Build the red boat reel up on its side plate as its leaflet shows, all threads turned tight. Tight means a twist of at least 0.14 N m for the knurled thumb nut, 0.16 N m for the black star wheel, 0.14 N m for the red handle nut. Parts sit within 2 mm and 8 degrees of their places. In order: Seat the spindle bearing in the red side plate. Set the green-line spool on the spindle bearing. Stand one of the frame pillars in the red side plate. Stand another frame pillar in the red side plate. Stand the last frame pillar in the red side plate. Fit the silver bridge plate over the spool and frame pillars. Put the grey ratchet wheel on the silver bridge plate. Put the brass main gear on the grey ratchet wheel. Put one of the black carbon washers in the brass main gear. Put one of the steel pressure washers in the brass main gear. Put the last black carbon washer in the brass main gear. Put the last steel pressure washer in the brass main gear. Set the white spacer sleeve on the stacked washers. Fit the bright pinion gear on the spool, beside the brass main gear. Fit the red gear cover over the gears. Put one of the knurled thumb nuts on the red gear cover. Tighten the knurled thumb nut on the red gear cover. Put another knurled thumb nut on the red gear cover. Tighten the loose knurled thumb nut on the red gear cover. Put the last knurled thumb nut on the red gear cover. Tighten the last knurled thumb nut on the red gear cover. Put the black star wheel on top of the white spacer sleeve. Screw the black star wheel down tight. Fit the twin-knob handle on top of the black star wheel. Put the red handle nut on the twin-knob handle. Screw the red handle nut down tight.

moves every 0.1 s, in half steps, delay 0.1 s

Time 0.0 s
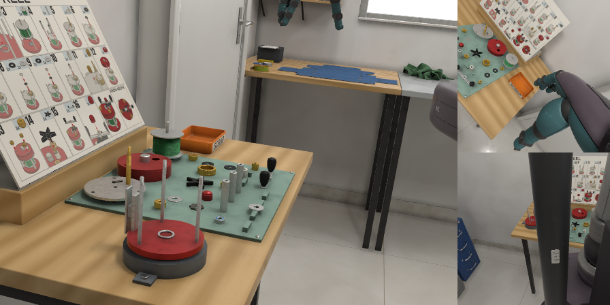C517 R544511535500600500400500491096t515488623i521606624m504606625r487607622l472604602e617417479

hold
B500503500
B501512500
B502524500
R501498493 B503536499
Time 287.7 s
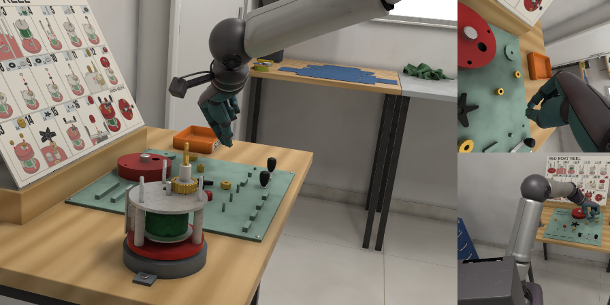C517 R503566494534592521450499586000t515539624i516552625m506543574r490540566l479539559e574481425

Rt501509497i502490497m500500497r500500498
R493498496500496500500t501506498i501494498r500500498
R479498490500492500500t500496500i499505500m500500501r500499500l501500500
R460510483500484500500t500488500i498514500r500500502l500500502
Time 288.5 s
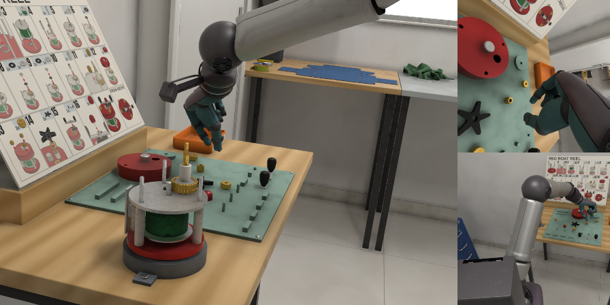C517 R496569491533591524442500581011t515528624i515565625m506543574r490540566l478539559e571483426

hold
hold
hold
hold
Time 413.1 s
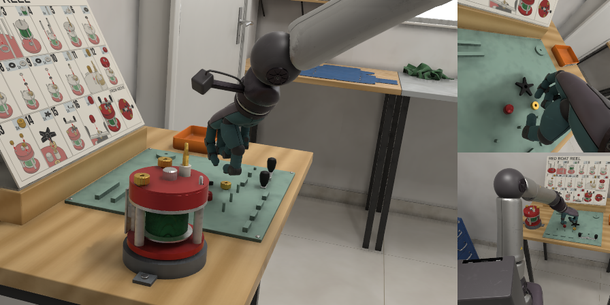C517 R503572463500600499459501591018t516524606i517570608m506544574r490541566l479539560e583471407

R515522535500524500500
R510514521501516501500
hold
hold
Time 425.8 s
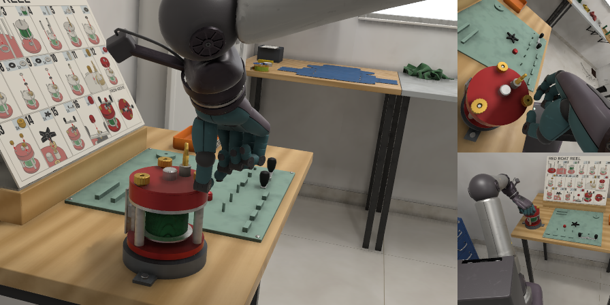C517 R501556403500600500536500593011t518529607i518565608m506543574r490540566l478539560e577476383

R457500520
R455500503
R462500487t504502498
R487498470t503502498
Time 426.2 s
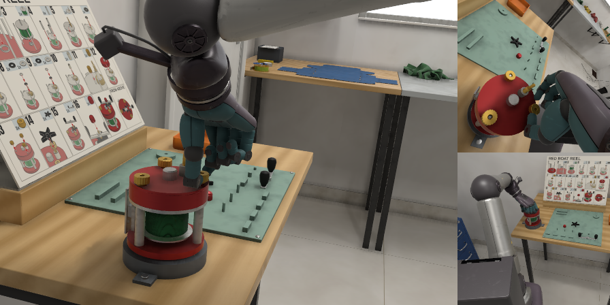C517 R495556406500600500535500594013t516527608i517565607m506543574r490540566l478539560e573479383

R513498459t501501499
R535498468t499500500
R548500483
R548500500
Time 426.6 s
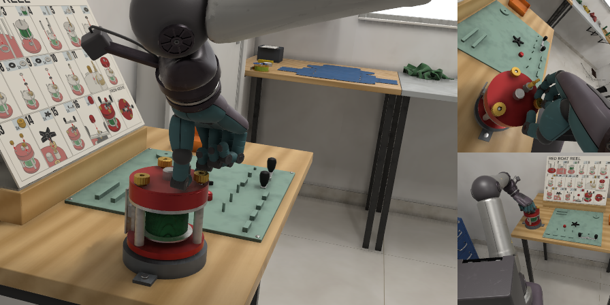C517 R495556402500600500536500593012t518529606i517568608m506543574r490540566l478539560e572479382

R538500521i500496499
R514498540
R491498545i500499500
R470498535i500501500
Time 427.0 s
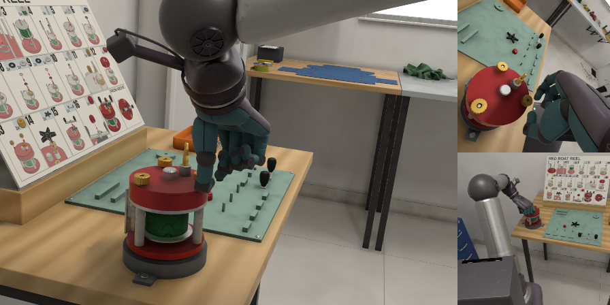C517 R501556403500600500536500593011t517528606i517565607m506543574r490540566l478539560e577476383

R456500518i500501500
R455500503t504501500
R462500487
R487500470t504502499
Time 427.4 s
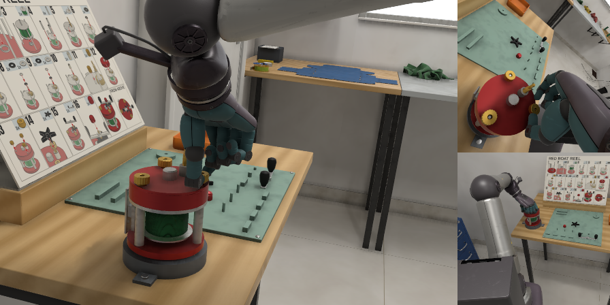C517 R495556406500600500535500594013t515527607i518566607m506543574r490540566l478539560e573479383

R511498458t501501499
R534498466t499500500
R548498483t499500500
R549500502i500497499
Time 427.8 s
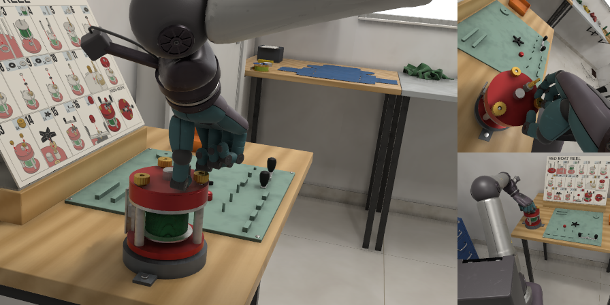C517 R494556402500600500536500593013t518529606i518569608m506543574r490540566l478539560e572480381

R538500521i500495499
R514500540i500498500
R491500545
R470498535
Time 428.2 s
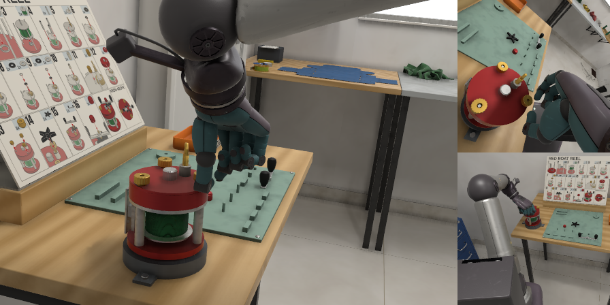C517 R501557403500600500536500593011t518528606i518565607m506543574r490540566l478539560e577476382

R457498520
R455498503
R462500487t505502499
R487500470t504503499e484512493
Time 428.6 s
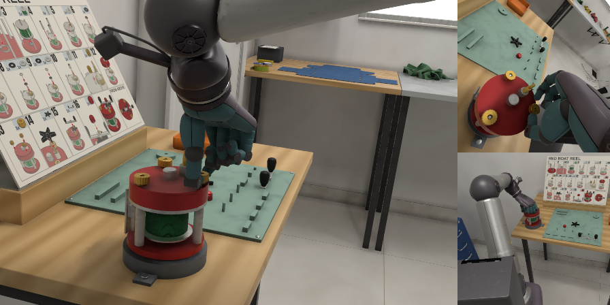C517 R495556406500600500535500594013t515526607i517565608m506543574r490540566l478539560e573479383

R511498458t501501500e504498493
R535498468
R548498483t499500500
R549500502
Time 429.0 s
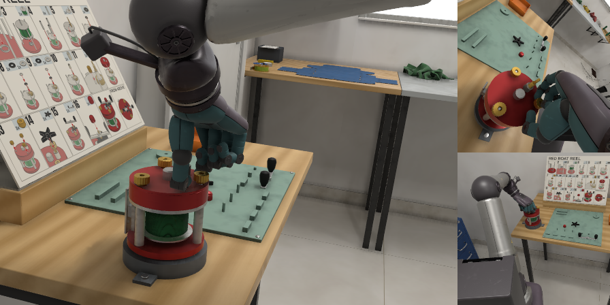C517 R494556402500600500536500593012t518529607i517568608m506543574r490540566l478539560e572479382

R538498521
R514498540
R491498545
R470500535
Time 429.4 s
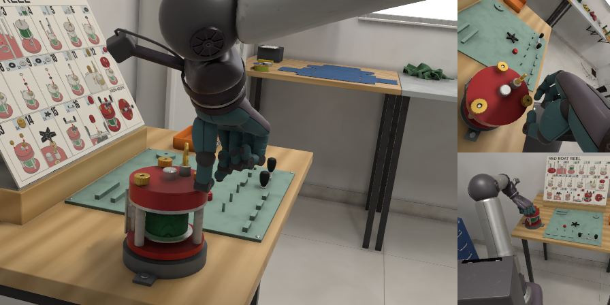C517 R501556403500600500536500593011t518529606i517565608m506543574r490540566l478539560e577476383

R456500521
R459500515
Rt505501499
Rt503502498
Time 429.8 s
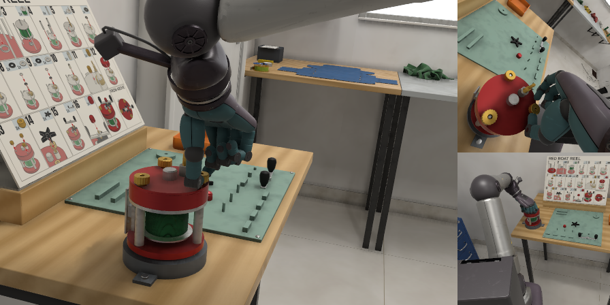C517 R495556406500600500535500594013t515527608i517565608m506543574r490540566l478539560e573479383

hold
hold
Rt499500500
hold
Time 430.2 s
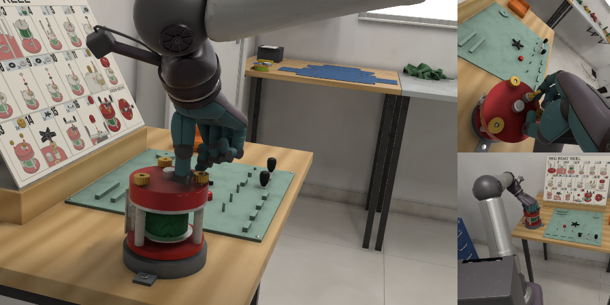C517 R494557408500600500536500593011t518529606i517565608m506543574r490540566l478539560e571479384

hold
hold
R501498499
hold
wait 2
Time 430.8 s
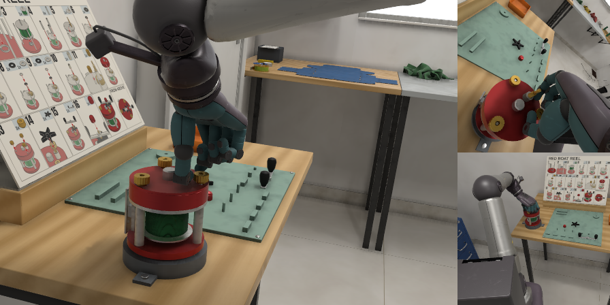C517 R494557407500600500536500593011t517528606i517565608m506543574r490540566l478539560e571480383

hold
R496498487
R493498473
R503500460
R519500459
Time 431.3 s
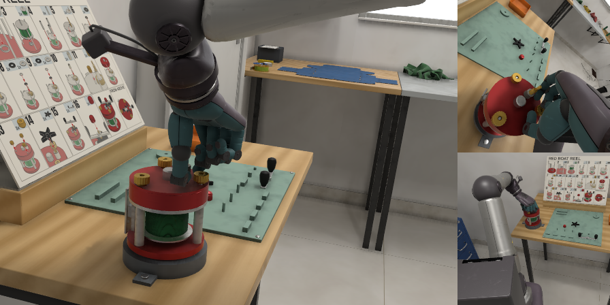C517 R493556405500600500536500593011t517528606i517565608m506543574r490540566l478539560e571480383

R538500470
R551500486
R548500503
R535498524i500495498
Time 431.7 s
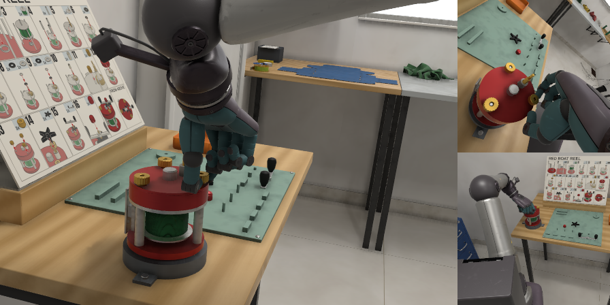C517 R498557401500600500536500593012t517528606i517568608m506543574r490540566l478539560e574478382

R508498542i500499499
R487498547
R467500532i500501500
R456500515
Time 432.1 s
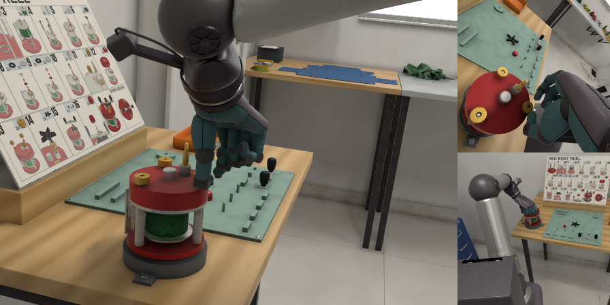C517 R499557405500600500536500593012t516528606i518565607m506543574r490540566l478539560e576476383

R456500498t503501500
R466498483t505502499
R493498467
R517498458t501500500
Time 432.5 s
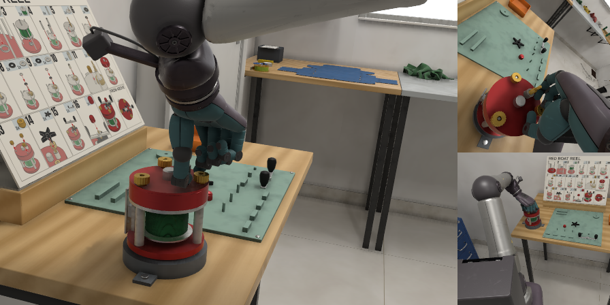C517 R493557405500600500536500593011t518528606i518566607m506543574r490540566l478539560e571480382

R538500470t499500500
R550500487i500499500
R547500504i500496500
R532498524i500495500
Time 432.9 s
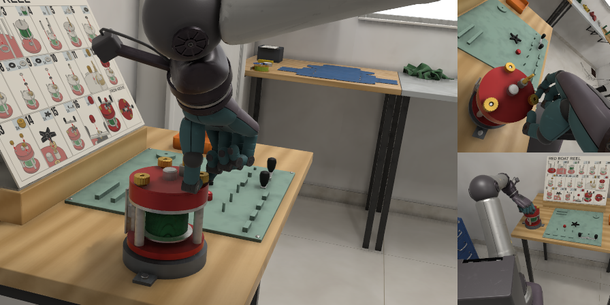C517 R498557401500600500536500593012t518529606i517568608m506543574r490540566l478539560e574478381

R510498541i500498500
R487498544i500500499
R467500532i500501500
R456500515e460524505
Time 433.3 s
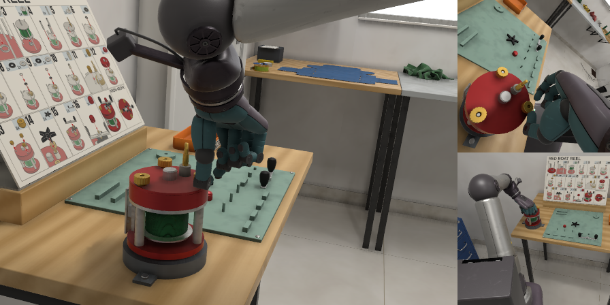C517 R499557405500600500536500593012t516528607i518565607m506543574r490540566l478539560e576476383

R456500498
R466498483t505501499
R493498467t503501499
R516498459t501500500
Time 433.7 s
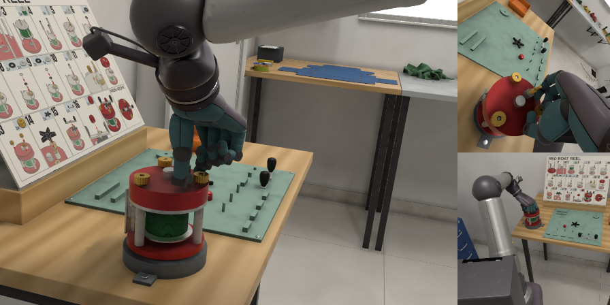C517 R493557405500600500536500593012t518528606i517566608m506543574r490540566l478539560e571480383

R538500470t499500500
R550500487
R547500504i500496499
R534498523i500495498
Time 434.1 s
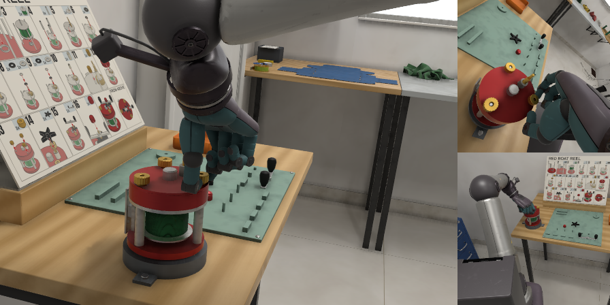C517 R498557401500600500536500593012t518528606i517568609m506543574r490540566l478539560e574478382

R510498541i500498499
R487498544i500500499
R467500532i500501500
R456500515
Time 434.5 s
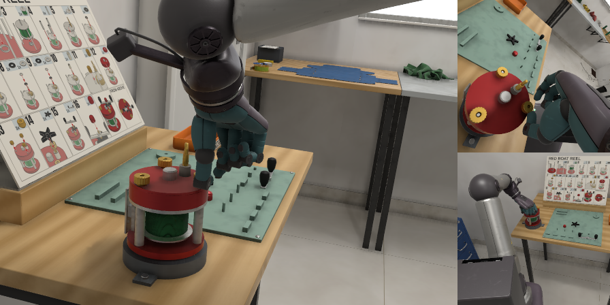C517 R499557405500600500536500593012t516527607i518565607m506543574r490540566l478539560e576476383

R456500498
R466500483t505502499
R493498467
R517498458t501501500
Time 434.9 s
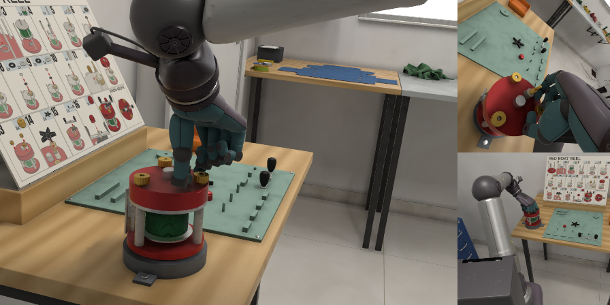C517 R493557405500600500536500593012t518528606i518566607m506543574r490540566l478539560e571480382

R538498470
R550500487t499500500i500499500
R547500504
R532500524i500495499
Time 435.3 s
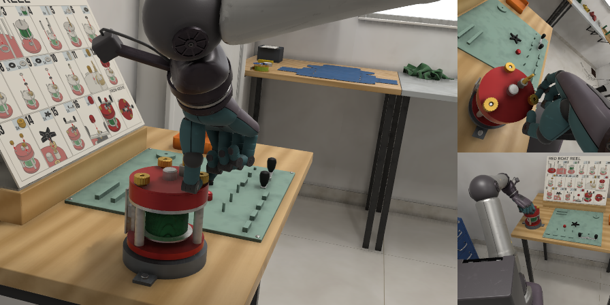C517 R498557401500600500536500593012t518529607i517568608m506543574r490540566l478539560e574478381

R508498542i500498500
R486498545i500499500
R467498532i500501500
R456500515
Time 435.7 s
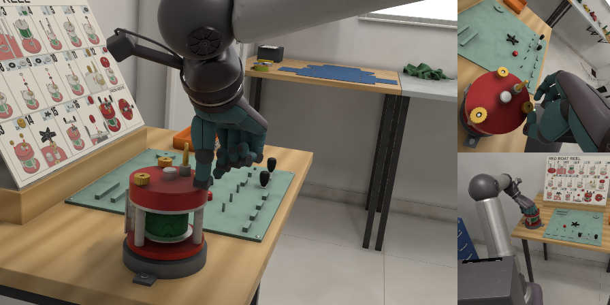C517 R499557405500600500536500593012t516528607i517565608m506543574r490540566l478539560e576476383

R456500498
R466500483t505501499
R493498467t503501499
R517498458t501500499
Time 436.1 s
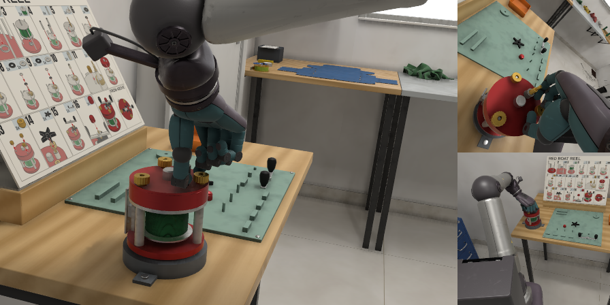C517 R493557405500600500536500593012t518528606i518566608m506543574r490540566l478539560e571480382

R538498470t499500500
R550500487i500499500
R547500504i500496499
R534498526i500495499e524482518
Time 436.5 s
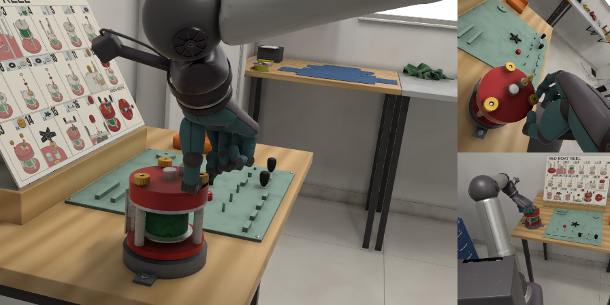C517 R498557401500600500536500593013t517528606i517568608m506543574r490540566l478539560e574478381

R510498541i500498500e504492518
R487498544i500499500e486504517
R466500531i500501500
R456500515
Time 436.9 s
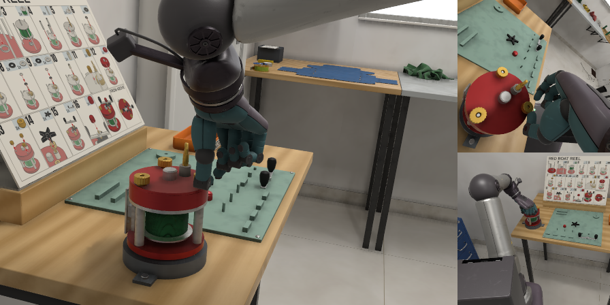C517 R499557405500600500536500593012t516527607i517565608m506543574r490540566l478539560e576476383

R459500498
R473500484t505502499
R499498476
R518498476t501501500
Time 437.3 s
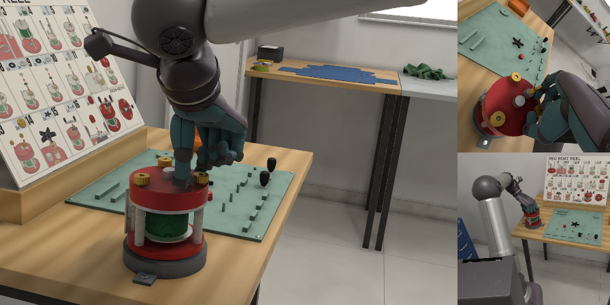C517 R494557405500600500536500593012t518528607i517566608m506543574r490540566l478539560e571480383

R524498490t499500500
R520498503
R513498507i500499500
hold
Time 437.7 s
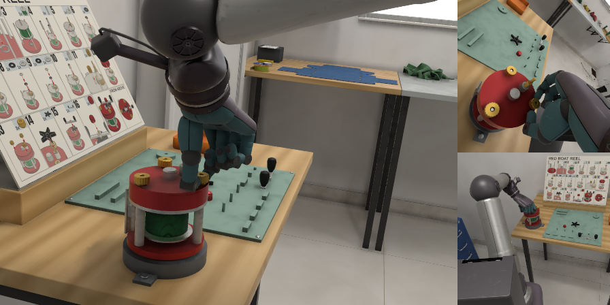C517 R496557403500600500536500593011t517529606i517566608m506543574r490540566l478539560e573478382

R503500506
hold
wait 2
R510498493
R517498489
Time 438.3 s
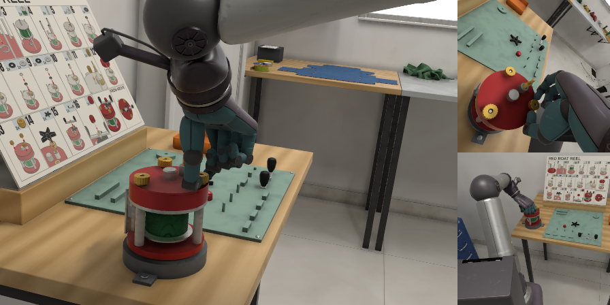C517 R497557404500600500536500593011t517528606i517566608m506543574r490540566l478539560e574478382

R527498496
R528498511
R513498527
R490500535
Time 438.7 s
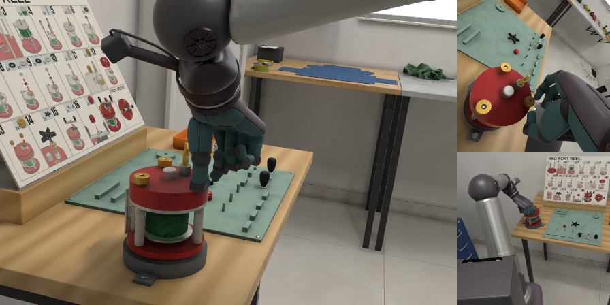C517 R500557403500600500536500593011t517528606i517566608m506543574r490540566l478539560e576477382

R469500528
R456500515
R456498498
R466498483t505502499
